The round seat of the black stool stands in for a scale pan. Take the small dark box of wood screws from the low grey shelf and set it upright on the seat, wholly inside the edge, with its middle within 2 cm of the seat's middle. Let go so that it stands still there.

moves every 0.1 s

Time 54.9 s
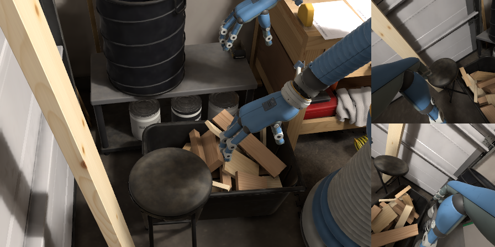C545 R566739609501600501401501485154t526483696i537667698m507668700r478668694e616577593 L555743474501600500599499515154t526517696i537333698m507332700r478331694e625588432

R502501502t500501500i500499500m500499500r500499500 L501500502
R498504507500502500500t500505501i500496501m500495500r500495500 L500500500
R498509517500505500500t500504501i500494501 L502500499
R497517530500509500500t500506501i500494501m500495500r500495500 L504500498
R496522540499512500500m500495500r500495500 L505500497
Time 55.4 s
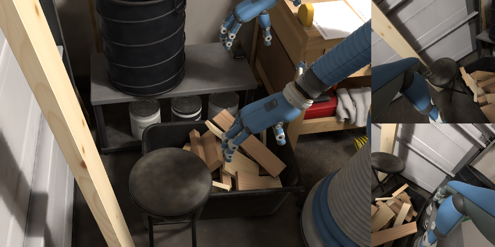C545 R566742615501600501400501491146t527489698i537660700m507662700r478663694e614579595 L556743473500600500599500515154t526517696i537333698m507332700r478331694e625588431

R495526548499516501500t500506501m500499500 L506500497
R495528554500520501500t500501500m500497500r500498500 L506500496
R496530555501523501500 L506500496
R497530555501524501500m500498500 L507500496
R498529552501524501500e479519478 L508500495
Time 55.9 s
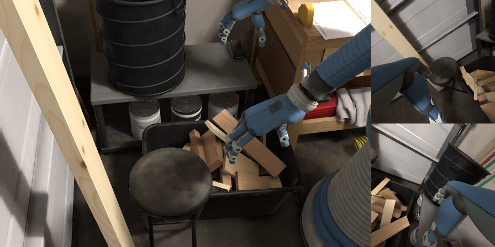C545 R565754636501600499402501521142t527491698i537659700m507659699r478660694e610591605 L559743471500600500599500515154t526517696i537333698m507332700r478331694e626587429

R498528551501524501500e479518475 L508500495
R499527549502523501500e478518472 L508500495
R500527547502523501500e478518472 L509500495
R501527546502524501500e478518470 L509500495
R501527546501524501500e478519470 L509500494
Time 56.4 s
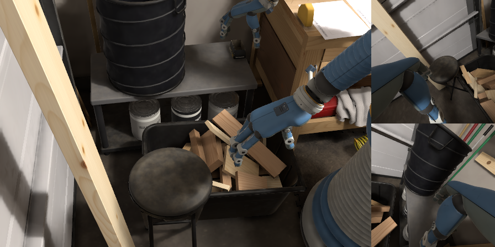C545 R566764656501600499415501552142t527491698i537659700m507659700r478660694e604603609 L563743469500600500599500515154t526517696i537333698m507332700r478331694e626586427

R502528545501524501500e478520469 L509501494
R503528545501523500500 L509500494
R503528544502523500500 L509500494
R504529545502524500500 L509500494
R505529546502524501500 L508500495
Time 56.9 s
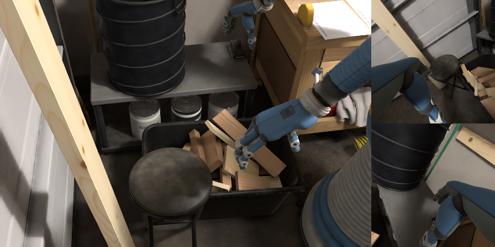C545 R567775675501600499438502578142t527491698i537659700m507659700r478660694e600616612 L567743466500600500599500515154t526517696i537333698m507332700r478331694e627585424

R507531546502524501500 L508501495
R508532548502523501500 L508501496
R510535549501523501500 L507500496
R512536551501523501500 L507500496
R514538552501522501500 L506500497
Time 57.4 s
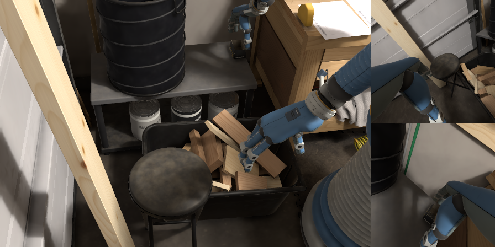C545 R572788696500600498467502595142t527491698i537659700m507659700r478660694e598632617 L570743463500600500599500515154t526517696i537333698m507332700r478331694e628584422

R514537550502519500500 L506500497
R514535545502515500500 L505500497
R513531538502510500500 L505500497
R512527530502506501500 L504500497
R508521521502502501500 L503500498
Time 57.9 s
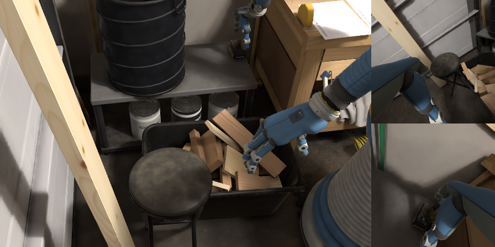C545 R578799713500600498486502599142t527491698i537659700m507659700r478660694e601649625 L572743462500600500599500515154t526517696i537333698m507332700r478331694e628583420

R504514511
hold
hold
hold
L500500502
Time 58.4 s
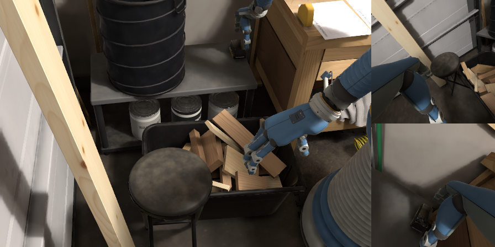C545 R579800715500600500485500599142t527491698i537659700m507659700r478660694e602653625 L572743461500600500599500515154t526517696i537333698m507332700r478331694e628583420

hold
L500500503
L500500503
hold
hold
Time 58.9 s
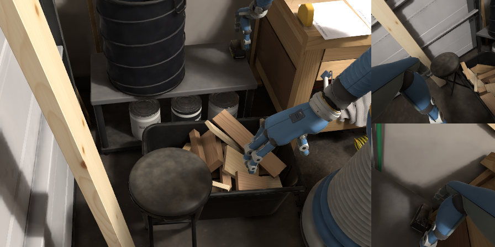C545 R579800715500600500485500599142t527491698i537659700m507659700r478660694e601653625 L573743462500600500599500515154t526517696i537333698m507332700r478331694e628583420

hold
R496516503t500506500i500496500m500495500r500495500
R494527505
R492540507i500496500m500495500r500495500
R492547507t499503500i500496500m500495500r500495500 L499500502
R493548505
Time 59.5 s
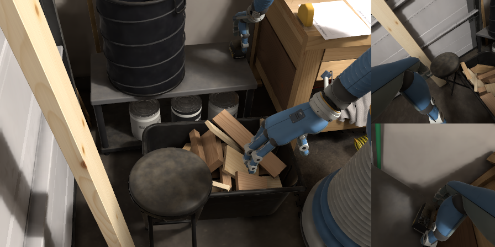C545 R577809717501600500486500599130t527497698i537653700m507653699r478654694e603663627 L573743462500600500599500515154t526517696i537333698m507332700r478331694e628583420

R494545502i500501500m500499500
R497539500t500505501i500499500m500499500
R497532498t500501500
R499523498t500502500i500499500
Rt500504500i500499500m500498500
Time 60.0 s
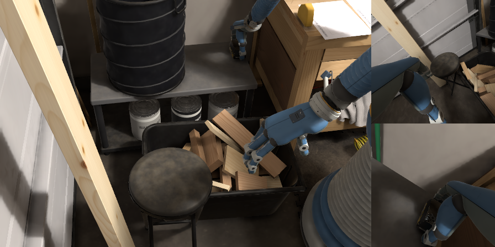C545 R576822718500600500486500599124t526501698i537651700m507650699r478651694e606677626 L573743462500600500599500515154t526517696i537333698m507332700r478331694e628583420

Rt500499500m500501500
Rt500502500i500498500m500496500r500496500
Rt500503500i500497500m500495500r500495500
Rt500503500i500497500r500495500
Rt500503500i500497500m500495500r500495500
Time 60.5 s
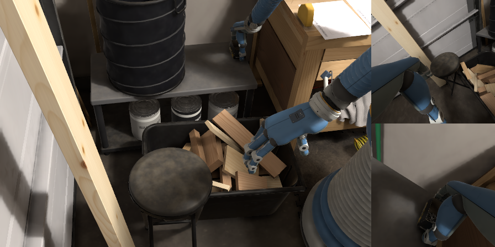C545 R576823718500600501485499599116t526505698i537648700m507646699r478647694e606678626 L573743462500600500599500515154t526517696i537333698m507332700r478331694e628583420

Rt500503500i500497500m500495500r500495500
Ri500497500m500495500r500495500
Rt500503500i500497500m499500500r500495500
Rt500503500i500496500m500501500r500495500
Rt500498500r500495500
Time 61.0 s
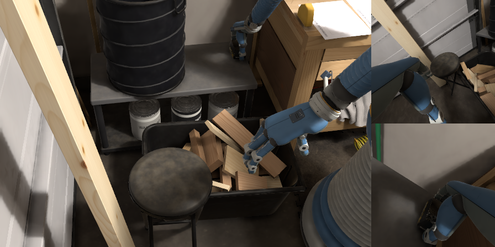C545 R576823718500600501485499599110t526507698i537644700m507643699r478639693e606678626 L573743462500600500599500515154t526517696i537333698m507332700r478331694e628583420

Ri500496500r500495500
Rt500507500i500497500m500497500r500502500
Rt501518500i500492500m500494500
R499505499t501526499i500488500m500492499
R499496499i500487500
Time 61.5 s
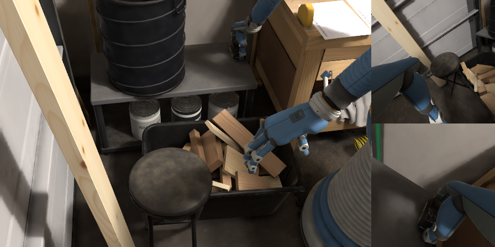C545 R576823718500600501485499599107t526509698i537642700m507643699r478639694e606678626 L573743462500600500599500515154t526517696i537333698m507332700r478331694e628583420

R498484498t501525499i500485500m500490499r500498500
R496469494
R494459489t501525499
R493457484
R492463482
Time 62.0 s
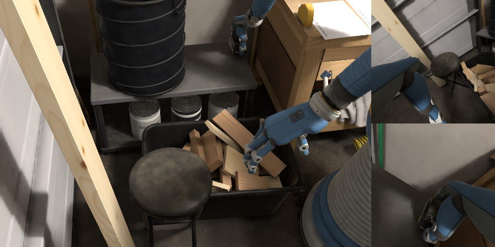C545 R575810715499600501485499599106t526510698i537642700m507642699r478637694e601664623 L573743462501600500599499515154t526517696i537333698m507332700r478331694e628583420

R494476486
hold
hold
hold
hold
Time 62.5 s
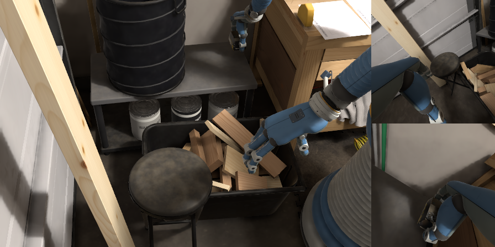C545 R573804712500600501485499599106t526510698i537642700m507642699r478637694e599657621 L573743462500600500599500515154t526517696i537333698m507332700r478331694e628583420

hold
hold
hold
R499505498
R498507498
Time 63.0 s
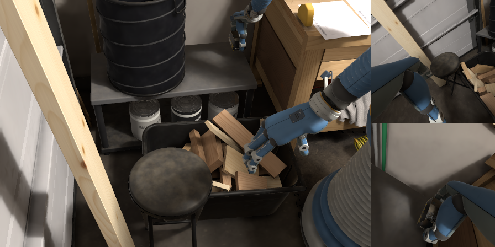C545 R573804712500600500485500599106t526510698i537642700m507642699r478637694e599657621 L573743462500600500599500515154t526517696i537333698m507332700r478331694e628583420

R498507497
hold
hold
hold
R498502498
R494500487
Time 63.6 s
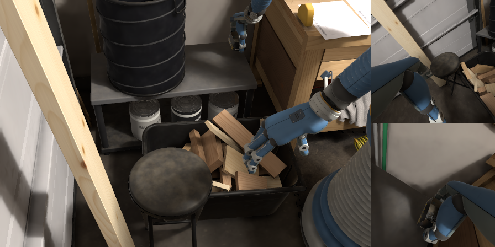C545 R573805711500600500485500599106t526510698i537642700m507642699r478637694e599658620 L573743462500600500599500515154t526517696i537333698m507332700r478331694e628583420

R489496473
R483493456
R480490446
R478488439
R477487435
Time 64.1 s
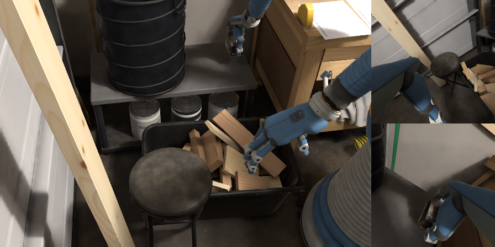C545 R567802695499600501485499599106t526510698i537642700m507642699r478637694e591653605 L573743462500600500599499515154t526517696i537333698m507332700r478331694e628583420

R476487433499497499500
R476486431499495499500
R475486431499492499500
R476486431499491499500
R475486432498490499500
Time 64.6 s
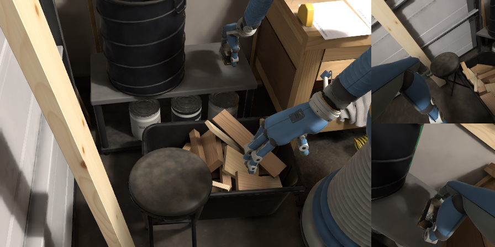C545 R556796667499600502479498598106t526510698i537642700m507642699r478637694e585646580 L573743462501600500599499515154t526517696i537333698m507332700r478331694e628583421

R476486432498489498500
R476486432498488499500e503473422
R476486431499488499500e506475421
R476486431499487499500e509476424
R475486431499487500500e512475428
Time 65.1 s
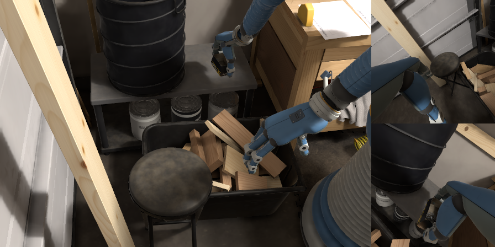C545 R546790639499600502463498593106t526510698i537642700m507642699r478637694e585639557 L573743462501600500599499515154t526517696i537333698m507332700r478331694e628583421

R476487431498486499500e515476429
R476487431498486500500e517478432
R476486432498486499500
R476486432499486500500
R475486431499485500500
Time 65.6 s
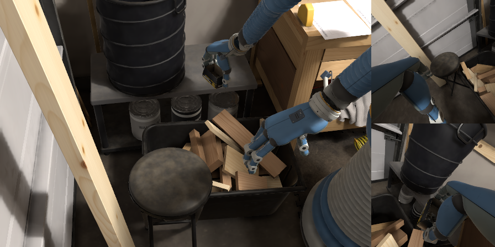C545 R536784611500600501446499584106t526510698i537642700m507642699r478637694e589632538 L573743462501600500599499515154t526517696i537333698m507332700r478331694e628583421

R476487431499485500500
R476488431498485500500
R475487432498485499500
R476488431498485499500
R475488431499485500500
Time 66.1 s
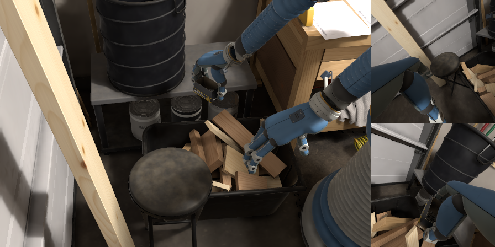C545 R526779582500600501429500571106t526510698i537642700m507642699r478637694e595627524 L573743462501600500599499515154t526517696i537333698m507332700r478331694e628583421

R476488431499486500500
R477489433499486501500
R481490446499489500500
R485493459498491500500e517494473
R489495471498494500500e513494480
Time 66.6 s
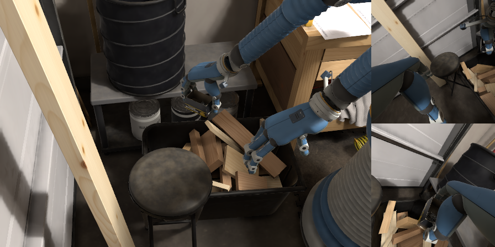C545 R517775557501600501418500557106t526510698i537642700m507642699r478637694e600624513 L573743462500600500599499515154t526517696i537333698m507332700r478331694e628583421

R491496476498494501500e512493483
R491495476498495501500e512496481
R492496478499495500500e513499478
R496498482499496499500e515504472
R498500484499496499500e516507469
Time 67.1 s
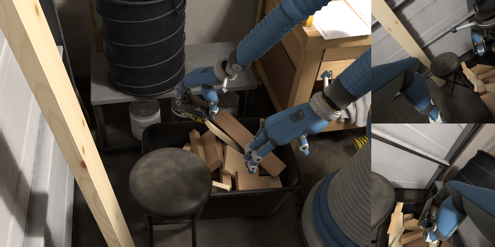C545 R513774547500600501414500552106t526510698i537642700m507642699r478637694e600620516 L573743462500600500599500515154t526517696i537333698m507332700r478331694e628583421

R500501485500496499500e519509465
R500499483500496499500e520507465
R494496478499496500500e507495490
R486495469499494500500e504496495
R481494456499492500500e497497507
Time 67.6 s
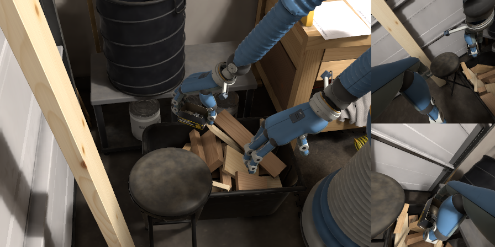C545 R510773537499600500412499547106t526510698i537642700m507642699r478637694e599617520 L573743462500600500599500515154t526517696i537333698m507332700r478331694e628583421

R480495441499489499500e494500512
R482495428500487499500e490502521
R480490422500488501500e486504528
R476487430499490501500e489513516
R477492433497492501500e491525502
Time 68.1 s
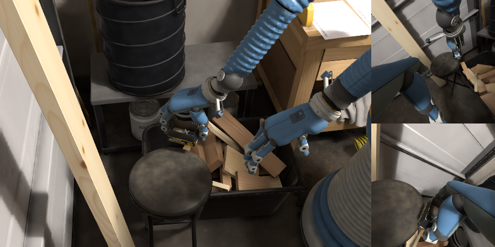C545 R500771510500600502406500534106t526510698i537642700m507642699r478637694e595619528 L573743462500600500599500515154t526517696i537333698m507332700r478331694e629583421

R477498432 L499500502
R479504434497497501500
R480511439
R484518450
R489525463
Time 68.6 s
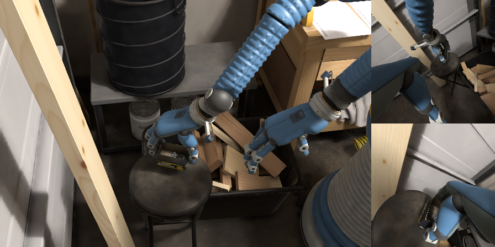C545 R490773484502600502404501530106t526510698i537642700m507642699r478637694e592635527 L573743462500600500599500515154t526517696i537333698m507332700r478331694e628583422

R493526477
R497524488
R499517496
R501509500
hold
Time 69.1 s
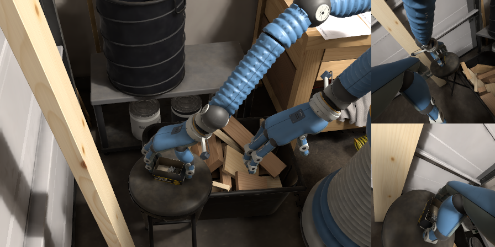C545 R488783477501600500404501529106t526510698i537642700m507642699r478637694e592648525 L573743462500600500599500515154t526517696i537333698m507332700r478331694e629583422

hold
hold
hold
hold
hold
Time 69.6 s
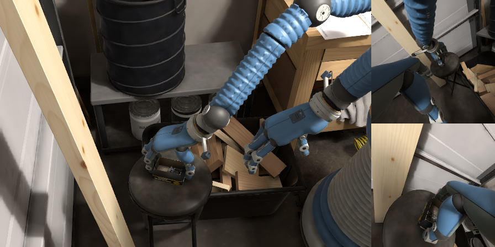C545 R488783477500600499404500529106t526510698i537642700m507642699r478637694e592647524 L573743462500600500599500515154t526517696i537333698m507332700r478331694e629583422

R501500501501500500500t500521499i499487500m501492500
Rt500509500i500495500m500496500
Rt500499500i500501500m500501500r500501500
Rt500498500i500502500m500502500r500502500
Rt500497500i500503500m500503500r500504500
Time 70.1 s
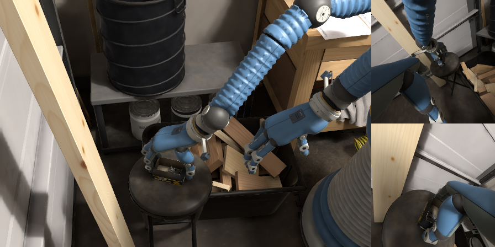C545 R488783477501600500404500529110t526508698i537643700m507644699r478638694e592648524 L573743462500600500599500515154t526517696i537333698m507332700r478331694e628583422

Rt500497500i500504500m500504500r500505500
Rt500493500i500506500m500505500r500511500
Rt500494500i500503500m500503500
Rt500496500
hold
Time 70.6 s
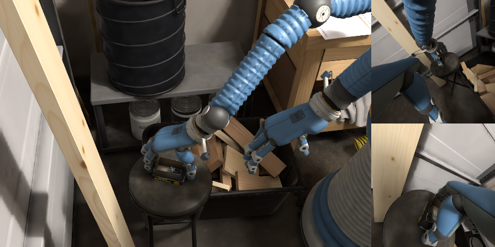C545 R488783477501600500404501529122t526500698i537648700m507649699r478649694e592648524 L573743462500600500599500515154t526517696i537333698m507332700r478331694e628583422

Rt500497500i500503500m500503500r500503500
R501490502t500489500i500511500m500511500r500511500
R501478502t501484499i500513500m500519500r500514500e506495487 Le500502470
R501461502t501486498i500510500m500515500
R502450501r500509500
R505444500i500505499
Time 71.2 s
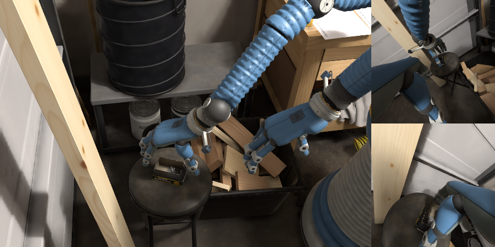C545 R488773477500600500404500529154t527483697i537664700m507667700r478665694e593638524 L573743462501600500599499515154t526517696i537333698m507332700r478331694e629583422

R508442499
R514448497e511468488
R518456496
R516471496
R510485498
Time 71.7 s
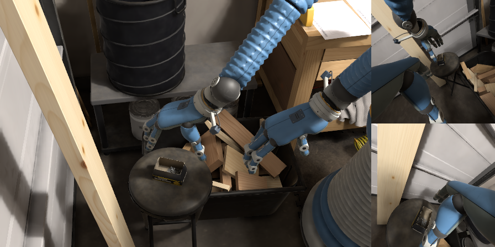C545 R493753476499600500404499529154t527483696i537665699m507668700r478669694e597618525 L573743462501600500599499515154t526517696i537333698m507332700r478331694e629583422

hold
hold
hold
hold
hold
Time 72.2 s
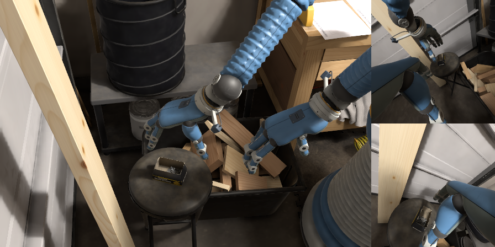C545 R494752476501600500404501529154t527483696i537665699m507668700r478669694e597617526 L573743462500600500599499515154t526517696i537333698m507332700r478331694e629583422

hold
hold
hold
hold
hold
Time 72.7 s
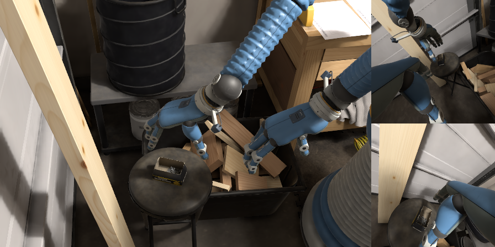C545 R494752476501600500404501529154t527483696i537665699m507668700r478669694e597617526 L573743462500600500599500515154t526517696i537333698m507332700r478331694e629583422

hold
hold
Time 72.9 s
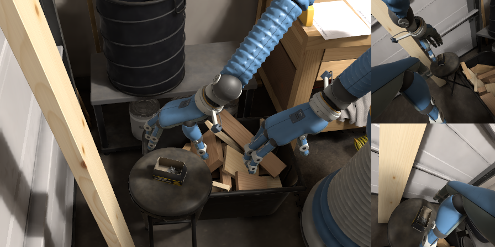C545 R494752476501600500404501529154t527483696i537665699m507668700r478669694e597617526 L573743462500600500599500515154t526517696i537333698m507332700r478331694e629583422

hold
hold
hold
hold
hold
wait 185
done
